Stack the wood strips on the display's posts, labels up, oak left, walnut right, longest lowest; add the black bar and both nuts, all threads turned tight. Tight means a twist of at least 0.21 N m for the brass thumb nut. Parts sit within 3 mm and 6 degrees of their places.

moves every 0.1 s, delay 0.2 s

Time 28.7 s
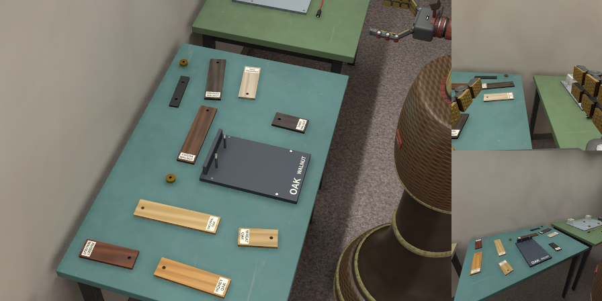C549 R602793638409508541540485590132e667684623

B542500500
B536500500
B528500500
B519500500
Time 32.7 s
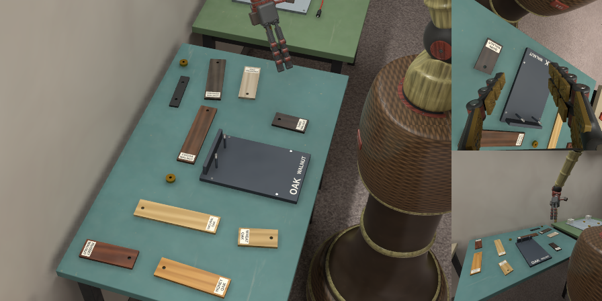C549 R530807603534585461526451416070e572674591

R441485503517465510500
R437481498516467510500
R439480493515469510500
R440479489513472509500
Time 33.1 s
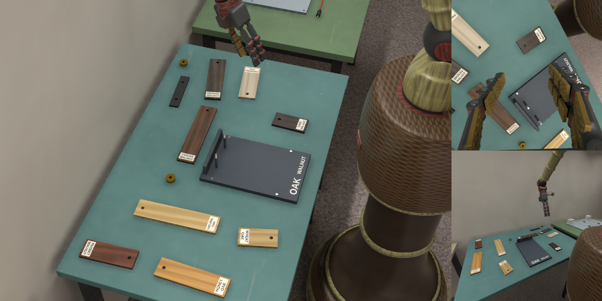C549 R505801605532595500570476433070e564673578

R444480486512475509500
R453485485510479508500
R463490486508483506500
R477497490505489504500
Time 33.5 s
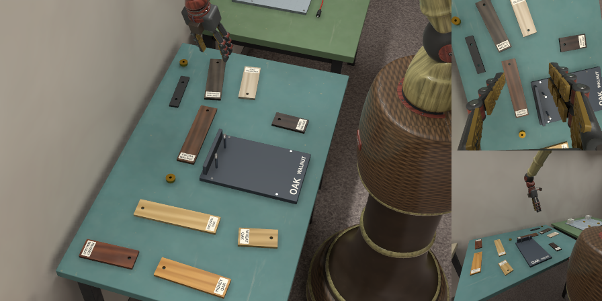C549 R480794601516595526592495461070e560674567

R488502495503494503500
R497504499
R501501500
hold
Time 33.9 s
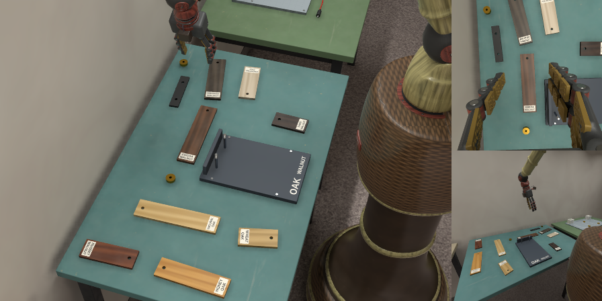C549 R473794598510594533596500472070e558675564

hold
hold
hold
R502498501
R503497501
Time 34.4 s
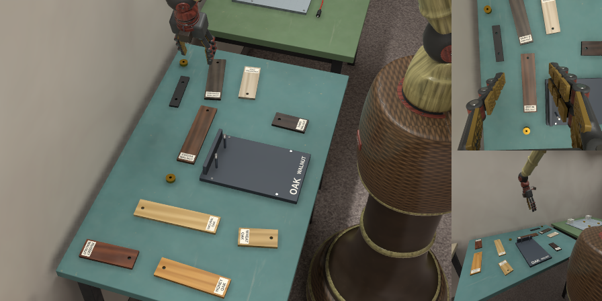C549 R473794598510594532596500471070e558675564

hold
hold
hold
hold
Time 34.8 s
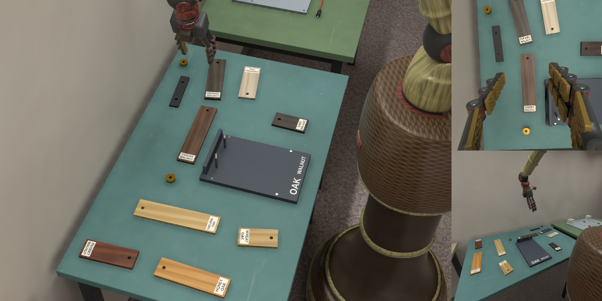C549 R474794598510594532596500471070e558675564

R501500500
R501503500e495510500
R502508500e496515500
R502513500e496520500
R501516501e495523501
R501521501e495527501
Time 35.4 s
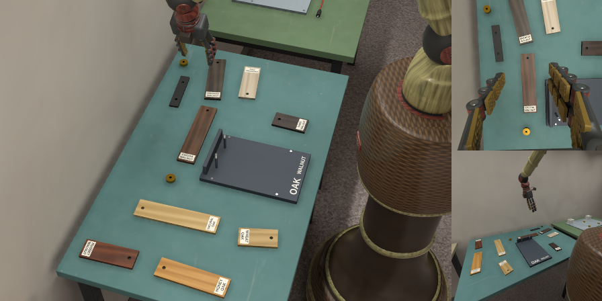C549 R474797598510594532596500471070e558678564

R501525500e494530501
R502527500e494531500
R501525500e495529500
R501522500e495527501
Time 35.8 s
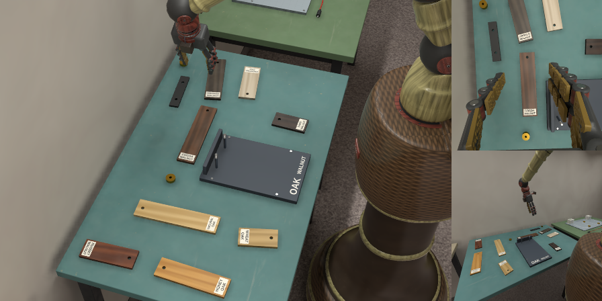C549 R474807598510594532596500471070e558689564

R501518500e495525500
R501519500e495525500
R501519500e495525500
R501519500e495525501
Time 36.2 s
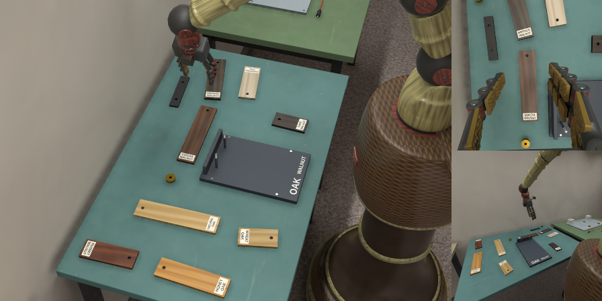C549 R474817598510594532596500471070e558698564

R501517500e496524500
R502518500e496524501
R501517501e496524501
R501518501e496524501
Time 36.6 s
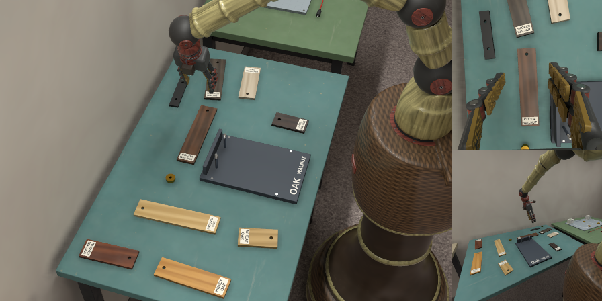C549 R474825598510594532596500471070e558706564

R501518500e496524500
R501519500e495525500
R501518500e496524500
R501519500e495524500
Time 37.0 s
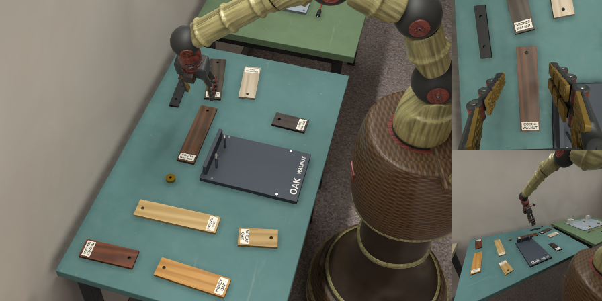C549 R474833598510594532596500471070e558714564

R502517500e496523500
R502518500e496523500
R501516500e496523500
R501517500e495523501
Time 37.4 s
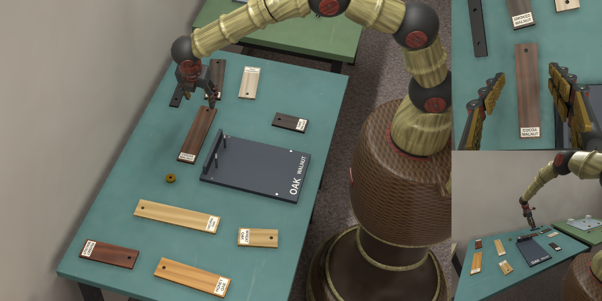C549 R474842598510594532596500471070e558722564

R501516500e496522500
R501517500e496522501
R501516500e496522501
R501515500e496522501
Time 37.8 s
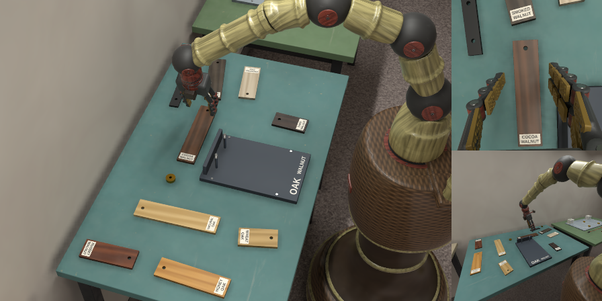C549 R474849598510594532596500471070e558730564

R501513501e497521500
R501509501e498518500
hold
R501499500
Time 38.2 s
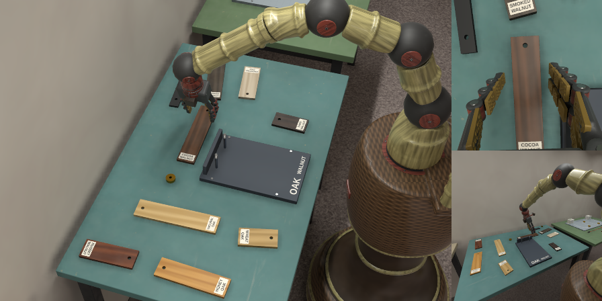C549 R474856598510594532596500471070e558737564

hold
hold
hold
R501504501
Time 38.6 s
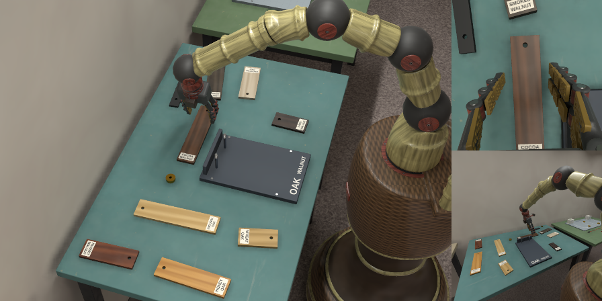C549 R474856598510594532596500471070e558737564

R502509502499499500500
R502517503
R501521502500499500460
R501518501500500500460
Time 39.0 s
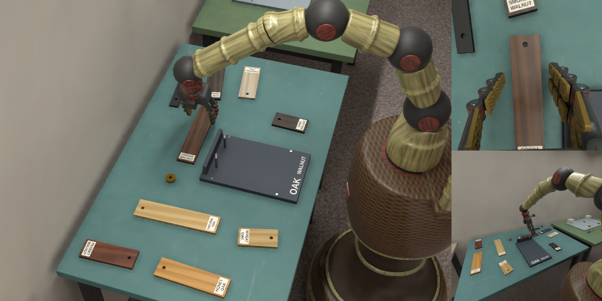C549 R474859598509594532596500472070e557739565

R501511500500500500460
R501503500500500501500
hold
R500499500500500501460
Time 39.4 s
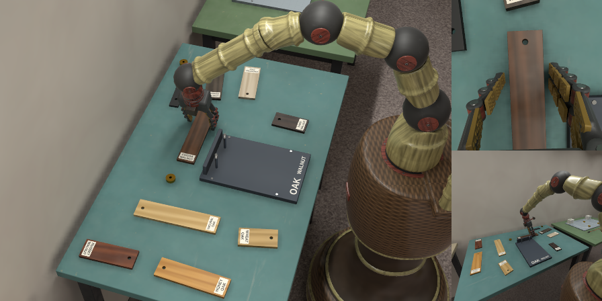C549 R474866599510594532596499472067e555742565

R500500501500500500460
R500500501500500500490
R501500500500500500490
R502500500500500501490
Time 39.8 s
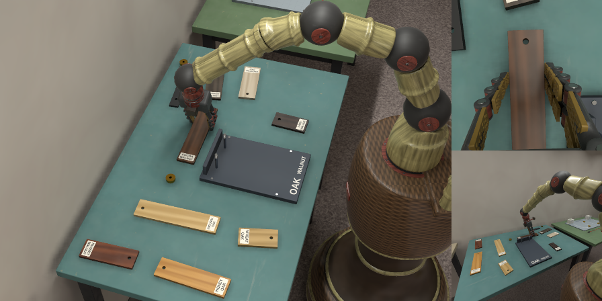C549 R474866599510594532596499472056e555742565

hold
hold
R501494500
R502485500500500500500
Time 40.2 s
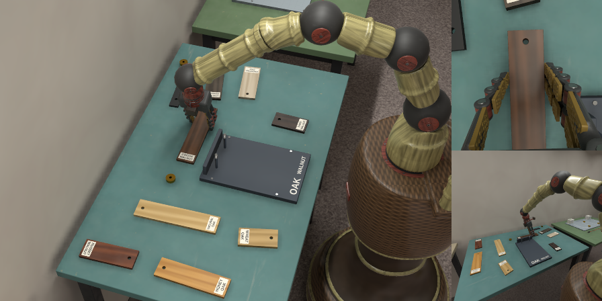C549 R474866599509594532596500472056e555742565

R503468499500498500500
R506455496500495500500
R512447490500486500500
R519448484501477500500
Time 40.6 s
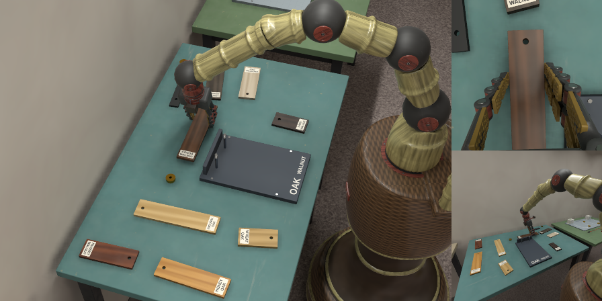C549 R474858598508594532597500474056e560735564

R525459478501469501500
R529476474500464500500
R530491473500462500500
R529498473500462500500
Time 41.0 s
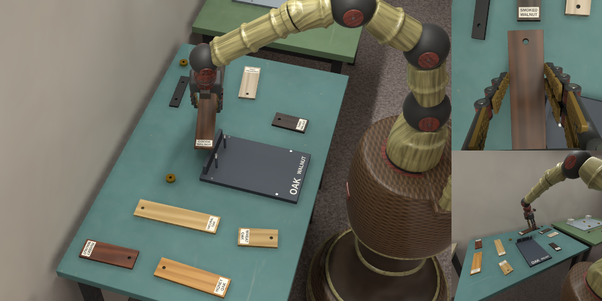C549 R482840591495594534599502510056e580720559

R530501473500462501500
R531501473500461501500
R531501473499462500500
R529502475499464500500
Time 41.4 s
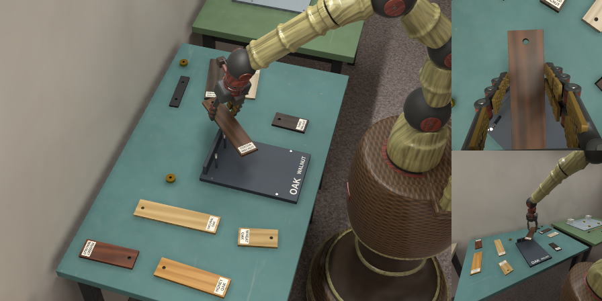C549 R494839579476593527579502561056e599713556

R524504479499469500500
R519505483499475500500
R512506489499484500500
R507506494499491500500
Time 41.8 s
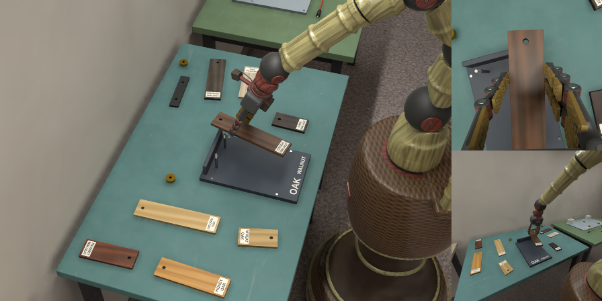C549 R505841569466593512541503591056e610709556

R504504498499496499500
hold
hold
hold
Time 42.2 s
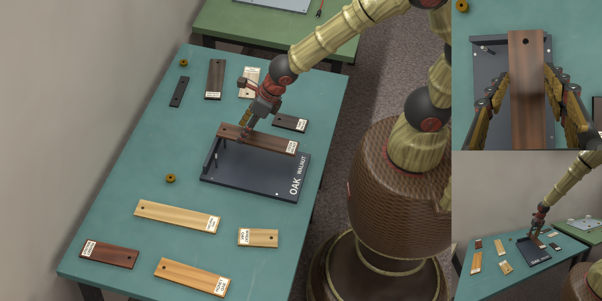C549 R507843566465593507529504596056e610709556

R501500502
R501502503
R501503503
R502502502500499499500
R502502501
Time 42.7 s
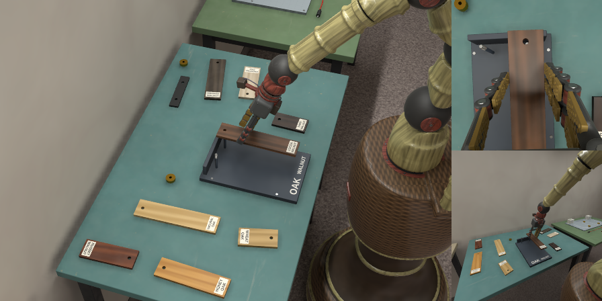C549 R507844567465593507529504596056e610709556

R501502501500500500500
R501504501
R501505501
R502507501
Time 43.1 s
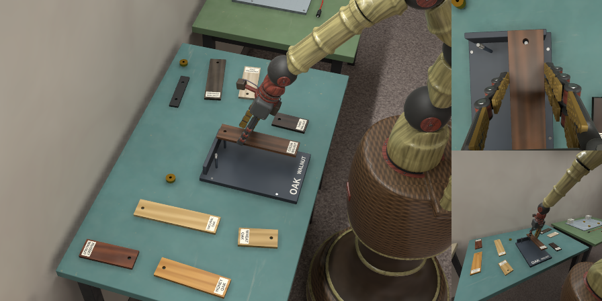C549 R507846567465594507529504596056e608709557

R502507501
R502504501
hold
hold
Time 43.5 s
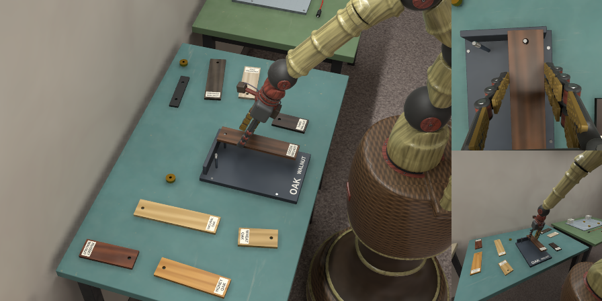C549 R508849567465594507529504596056e607710557

R502503501
R501508501
R501514500500500499500
R500518500501500497500
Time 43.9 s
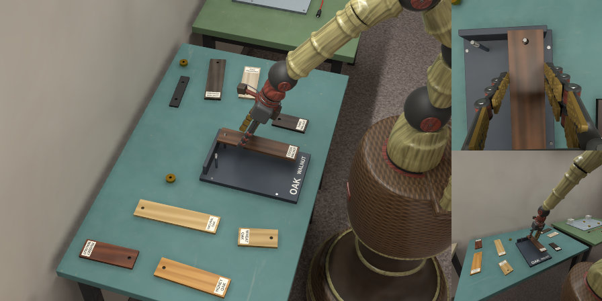C549 R508851567465593507529504596056e605711557

R499520500502500496500
R499518500
R501512500501500498500
R501506500500500499514
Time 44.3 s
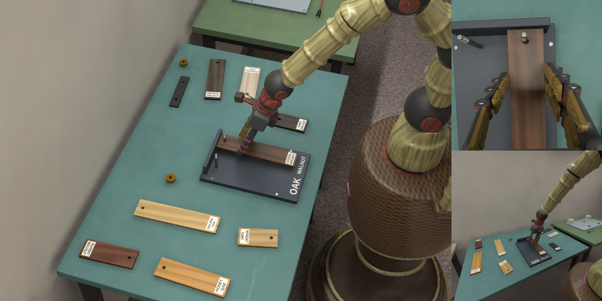C549 R507860567469595508529501596056e598714557

R501502500
hold
hold
hold
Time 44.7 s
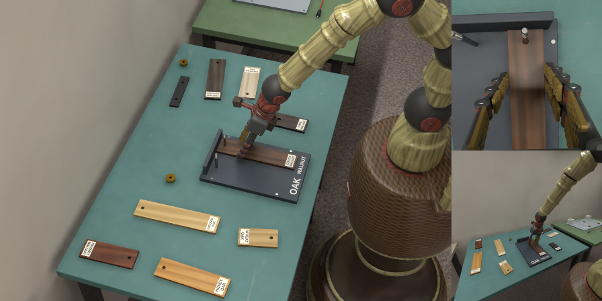C549 R507862567470595509529500596060e596715557

hold
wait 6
R500492501
R500484500
R496471496e514494497
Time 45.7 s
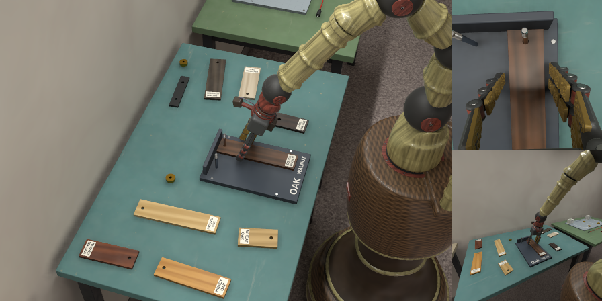C549 R507862567470595509529500596071e597715557

R491463490
R478461478
R467467468500500500500
R458478460
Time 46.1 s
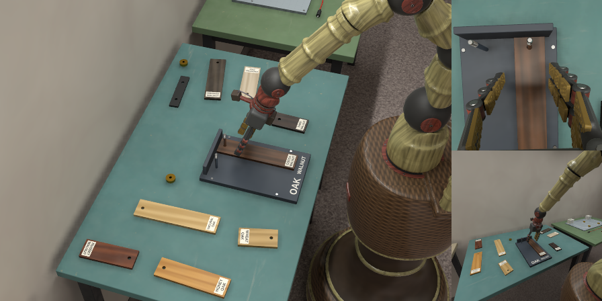C549 R504850564470595509529500596071e602712555

R455487457500499501500
R455494456
R456496456500499502500
R456496456
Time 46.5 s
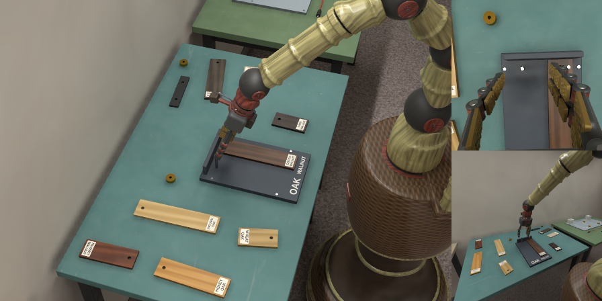C549 R486842547470595509528500596071e591715549

R455497456
R454500456499499502500
R455505457
R459514460
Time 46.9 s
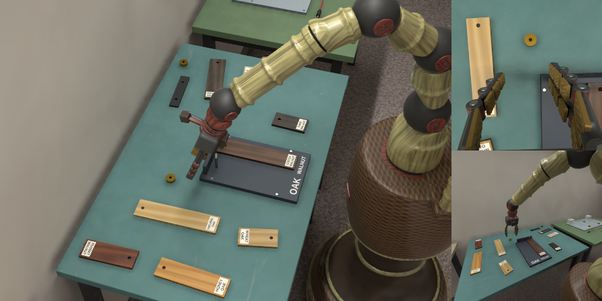C549 R467842529469595510528499596071e575723541

R464523465
R476530477
R486530487499499502500
R495523496
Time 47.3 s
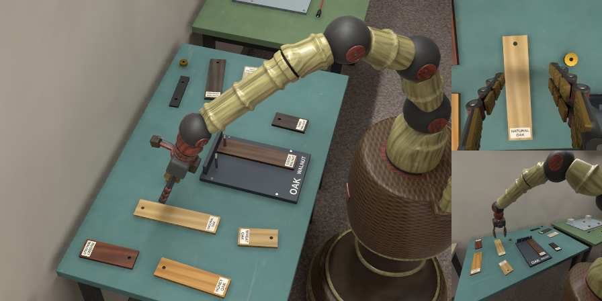C549 R450850513469594510527499596071e561735532

R499514500
R501505502500500501500
hold
hold
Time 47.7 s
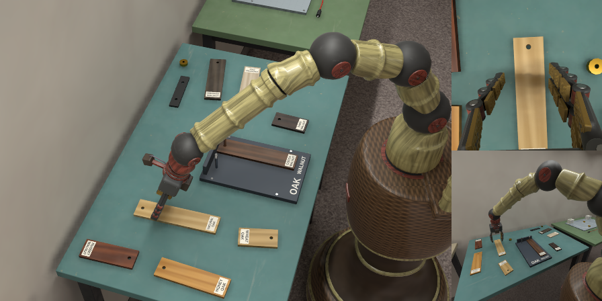C549 R447858510467594509527500596071e558739531

hold
R502506503
R503514504500500500460
R503518504500500500460
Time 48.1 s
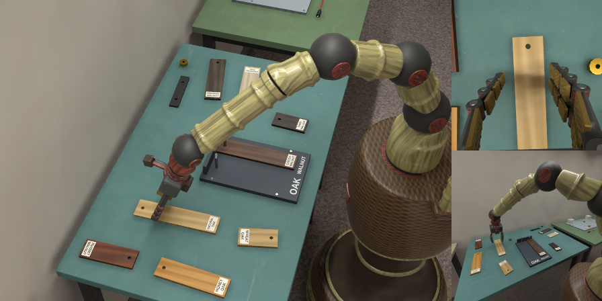C549 R447860511467594509527500596071e558739531

R501514502499500501460
R501507501
hold
R501498501
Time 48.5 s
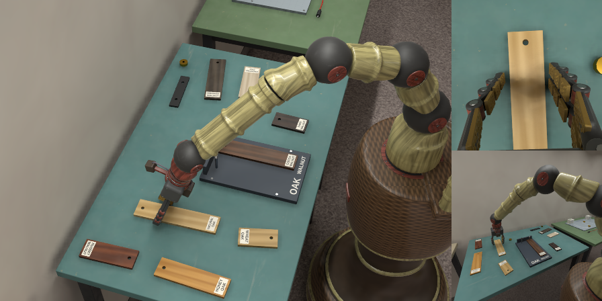C549 R448866512467594509527500596070e556742531

R500499501500500500460
R500499500500500500460
R500499500500500500490
R501499501500500500490
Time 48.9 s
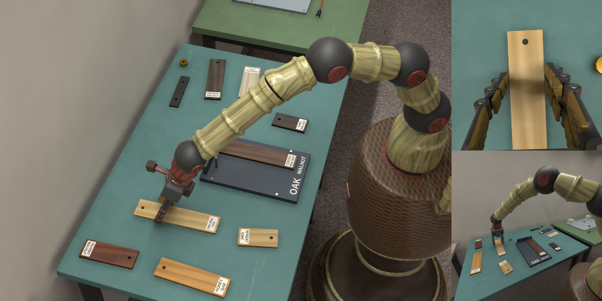C549 R448866512467594509527500596057e556742531

R501499501500500500490
hold
R502498501
R503492502
R507484505
R519473514
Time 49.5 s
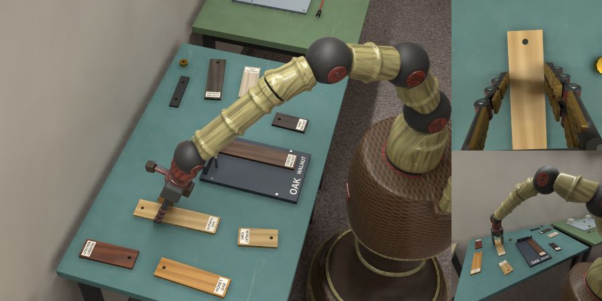C549 R448866511467594509527500596056e556742531

R534468524499500501500
R546467532499501501500
R554470537499501500500
R556474539
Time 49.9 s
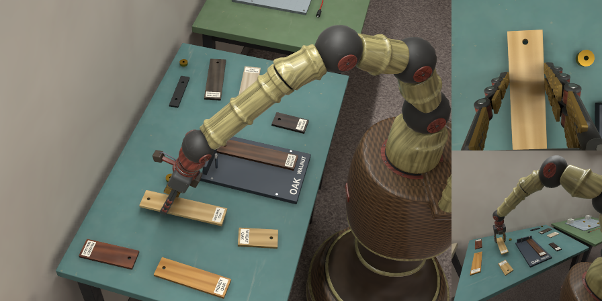C549 R457856518465593508527501596056e569729537

R556476540500501500500
R556478540500502500500
R556480538
R550487534500501499500
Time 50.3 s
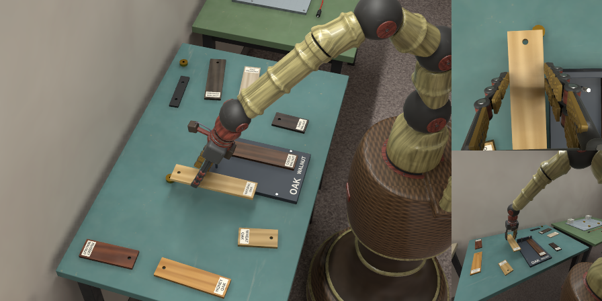C549 R480845533464593508528503596056e591715546

R541495528500501499500
R526504519
R513508510500501499500
R504506504
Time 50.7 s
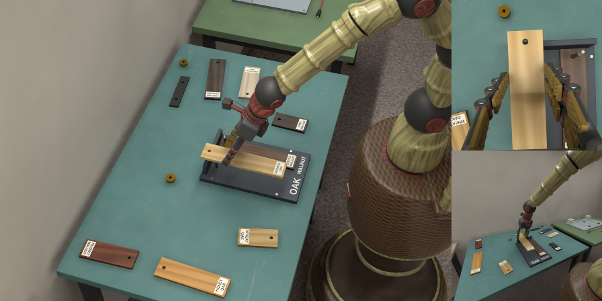C549 R500841546463593508529504596056e606710551

hold
hold
hold
hold
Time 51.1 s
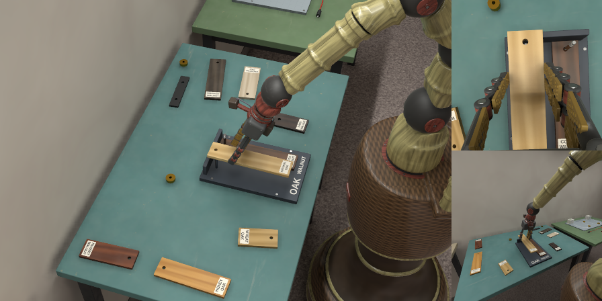C549 R501844547464593508530503595056e606710551

R501502501
R501505500
R501507501
R501507501
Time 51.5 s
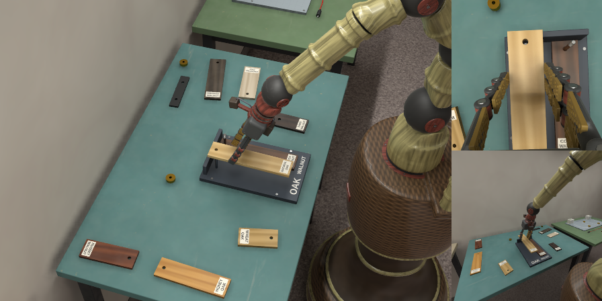C549 R501845547464593508530503595056e605711551

R502507501
R502507501
R502504502
hold
